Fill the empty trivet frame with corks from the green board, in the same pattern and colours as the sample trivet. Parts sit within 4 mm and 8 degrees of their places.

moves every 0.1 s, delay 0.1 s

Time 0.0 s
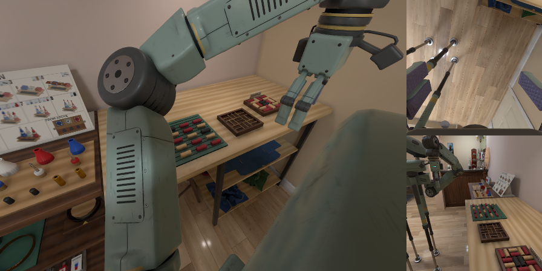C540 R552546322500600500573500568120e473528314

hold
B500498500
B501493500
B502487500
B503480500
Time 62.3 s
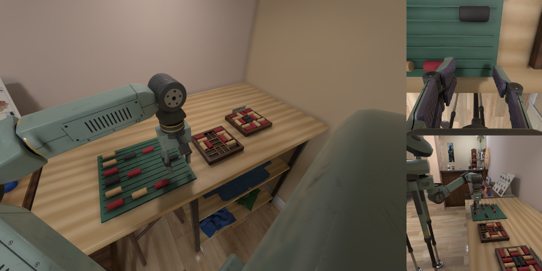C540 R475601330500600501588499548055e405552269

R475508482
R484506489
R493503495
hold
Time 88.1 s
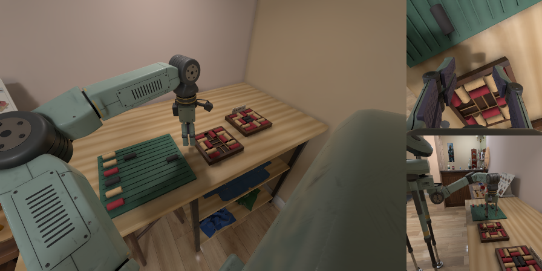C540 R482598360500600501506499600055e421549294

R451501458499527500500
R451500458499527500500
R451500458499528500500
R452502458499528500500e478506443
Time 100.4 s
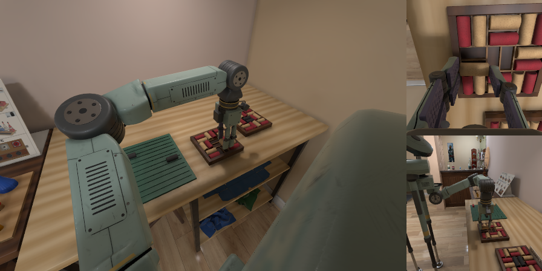C540 R522602363499600500454500589043e446548315

hold
hold
hold
hold
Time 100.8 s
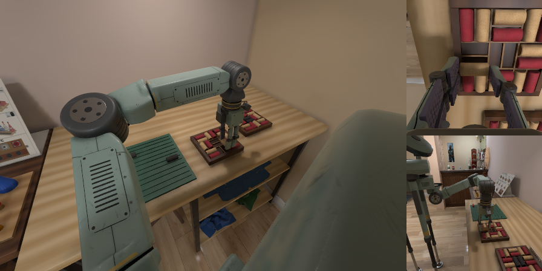C540 R523602363500600499452500588043e447548315

R500507500
R500513501501500500500
R500514501
R499511500
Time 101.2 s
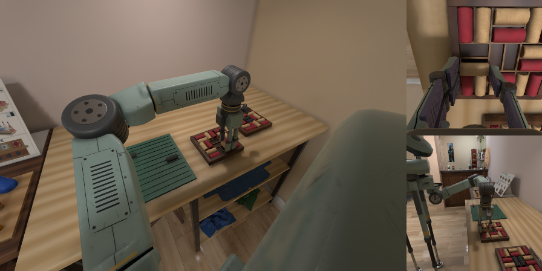C540 R523606363500600500452500588043e446549316

R500508499
R500506500500500499510
R500503500500500500505
R500501500500500500500
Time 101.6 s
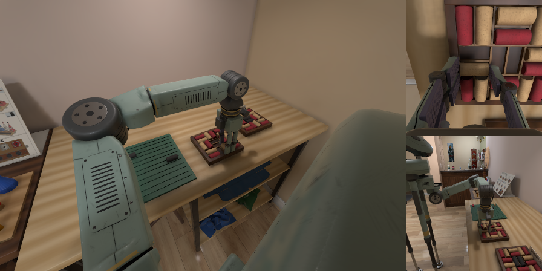C540 R523609363500600500452500588048e445551316

hold
R500500500500500500506
R500494500
R499487500
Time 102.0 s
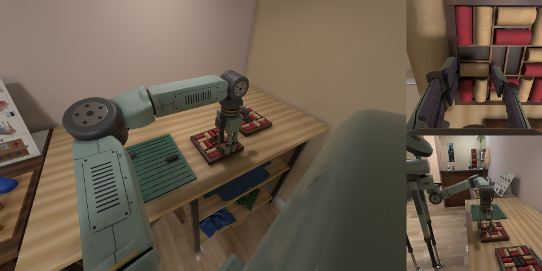C540 R523608363500600500452500588052e446550316

R494482498500503500500
R485482496500507500500
R470485492500513500500
R457491488500518500500
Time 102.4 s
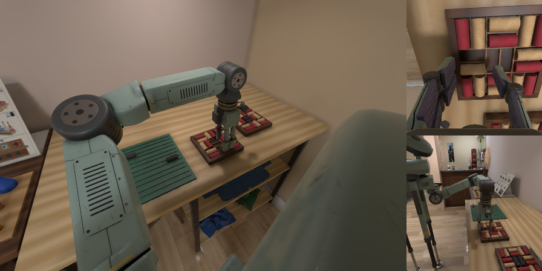C540 R516601361500600501462499593055e440548312

R447497485500523500500
R441499484499526500500
R439500483499527500500
R439501483499527500500
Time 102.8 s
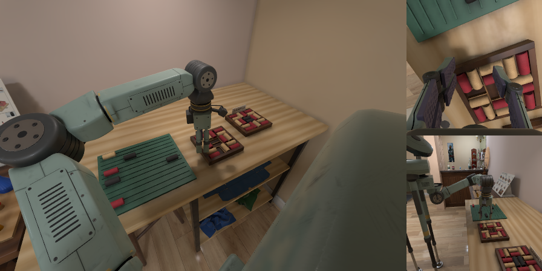C540 R492600355501600501497499600055e422552298

R438501482500527501500
R439500483500526501500e470508457
R438500483499527501500e474502454
R438500483499527501500e479496452
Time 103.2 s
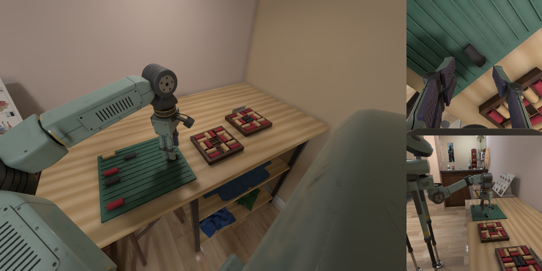C540 R466600348500600501536499593055e408557280

R438500483499527500500e482497452
R438501483500527500500e485502456
R438504483500527501500e489500457
R440507483500527501500e491504462
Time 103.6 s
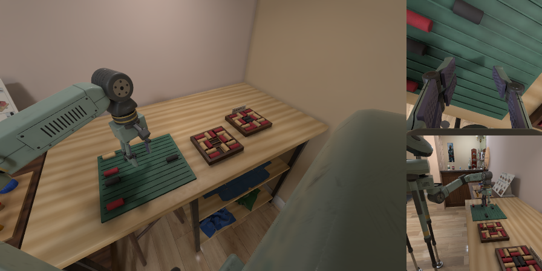C540 R440600341501600501569499572055e402557260

R447508485499524501500
R456508488500519501500e495507475
R471507492500513501500e499498483
R482505495500508501500e501493489
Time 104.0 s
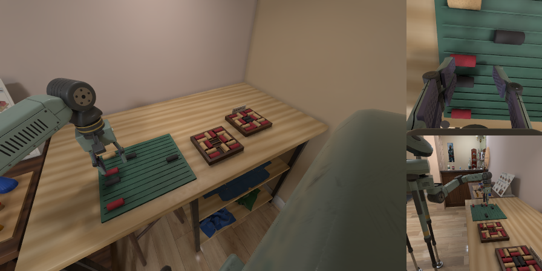C540 R421604336500600500587499550055e399559249

R492503498e501494495
R498501500500501500500
hold
hold
R501505500
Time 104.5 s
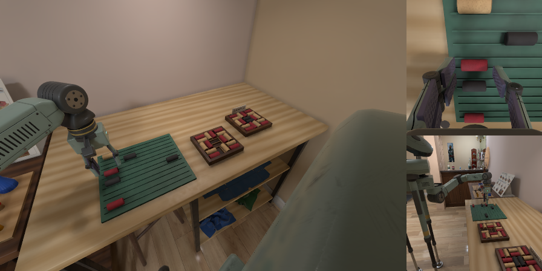C540 R419604335500600500588500547055e399558248

R501510500
R500511500
R499509500500500501496
R500506500
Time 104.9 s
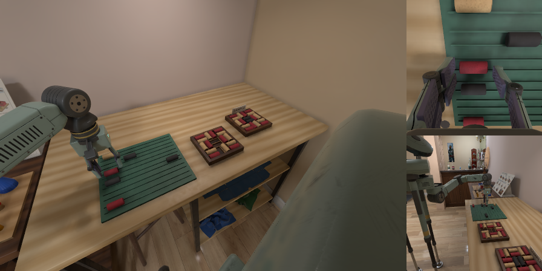C540 R419608335500600500588500547055e399560248

R500503500500500500486
R500502500
hold
hold
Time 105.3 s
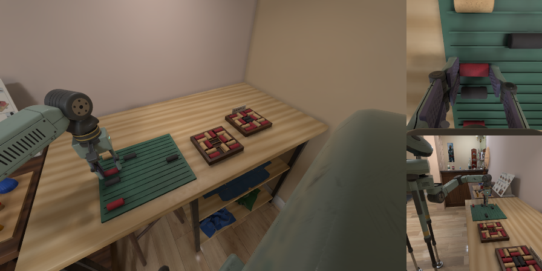C540 R419609335500600500588500547044e399560248

R500499500
R500494500500500500495
R501487500500499500500
R507482501500497500500
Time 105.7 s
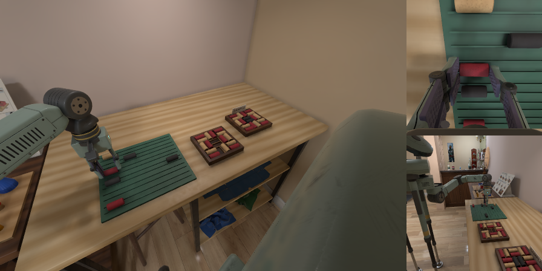C540 R419607335500600500588500548044e399559248

R514481504500494500500
R527485508500488500500
R541490511500481500500
R551495513500477500500
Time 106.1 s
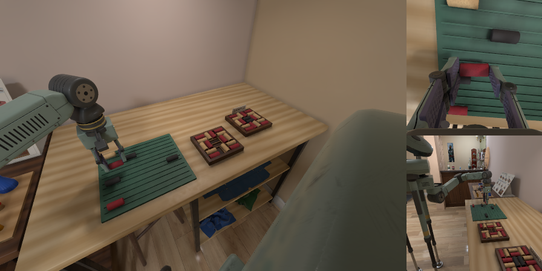C540 R430600338499600500578500562043e402553254

R555499514500475499500
R558500515500473499500e513486534
R559500516500473499500e513495539
R558500516500473499500e514501542
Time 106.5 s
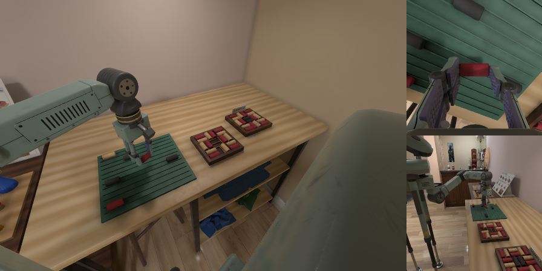C540 R455600344499600500549501587043e407547268

R558500515500473499500e516504544
R558500515501473500500e521498543
R557500515501473500500e523502544
R559500515500473500500e528500544
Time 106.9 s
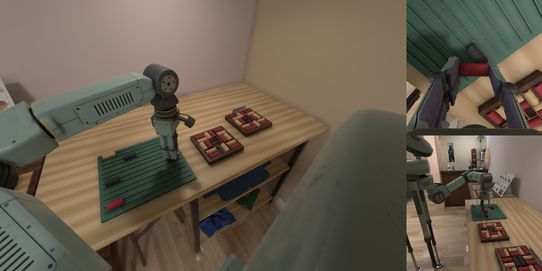C540 R479600350499600500512500599043e416547287

R559501516500473499500e531503544
R559500516501473499500e534503542
R555500515501474500500e536499536
R549503512501477500500
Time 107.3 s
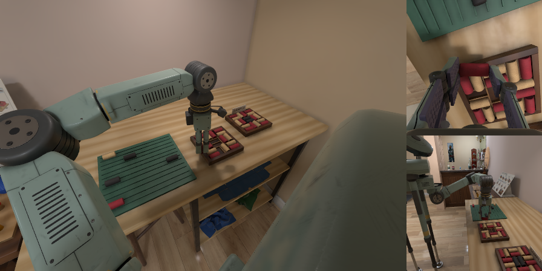C540 R504600356499600499473500596043e431547305

R540506510501481499500e528502523
R527506507501487499500e518510518
R516505505500492499500e510510512
R507502502e504506506
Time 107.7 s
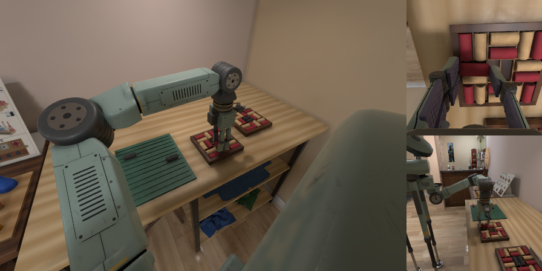C540 R517602359500600500454500589043e440549312

R502501500500499500500
hold
hold
R500506501
R500512501
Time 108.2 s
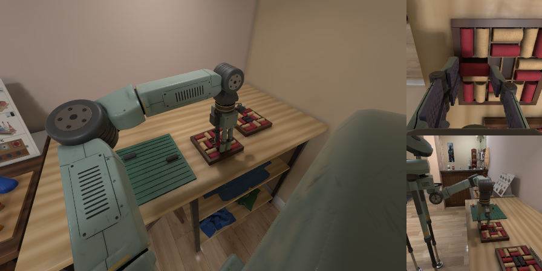C540 R518603360500600500453500588043e441550313

R499514501
R499512500
R500508499
R500505500500500500510
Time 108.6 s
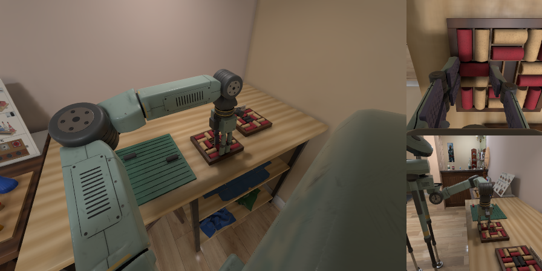C540 R517608360500600500453500588044e440553314

R500502500500500500505
R500501500
hold
R500500500500500500506
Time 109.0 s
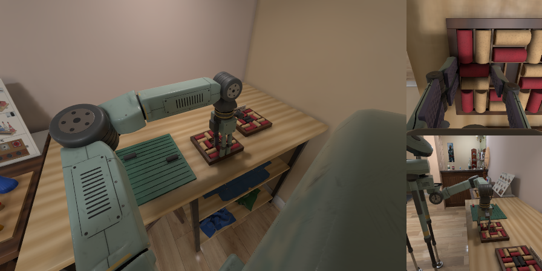C540 R517609360500600500453500588049e440553314

R500494500
R500487500
R496481499500503500500
R491482498500509500500
